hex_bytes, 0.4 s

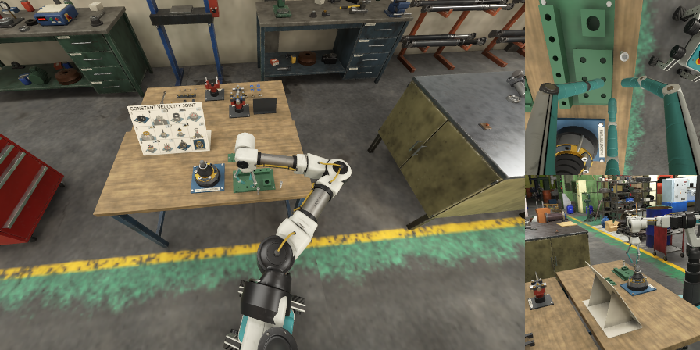R -74 886 544, -1 100 0, -39 0 -92, 32, tips 0 -22 200, 20 11 200, -19 11 200. Base. Head -76 56. Camera 987, 0 83 55, 100 0 0

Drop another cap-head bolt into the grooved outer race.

99F7B38B980C807801D11800800800800800800800800800800800800800800
